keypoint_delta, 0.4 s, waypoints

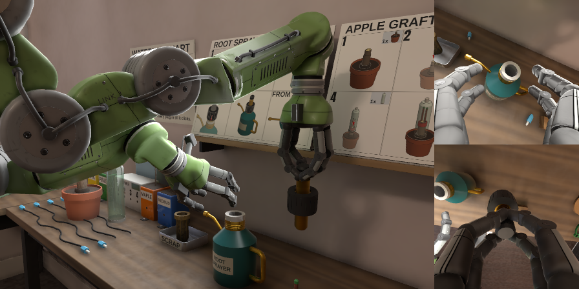R 170 163 716, 0 100 0, 81 0 -59, 0, tips 20 -3 145, 18 6 145, -18 4 145, -18 -5 145. L -3 245 826, 54 62 57, 83 -26 -49, 73, tips 18 45 147, 18 -44 147, -18 -44 147, -18 44 147. Base. Camera 455, 0 15 99, 100 0 0

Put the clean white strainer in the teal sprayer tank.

R501500501500501499500501500t498527480i500460468m500460468r500540469 L433606485574368418574368562t500524500i500474500m500473500r500526500 B500500500
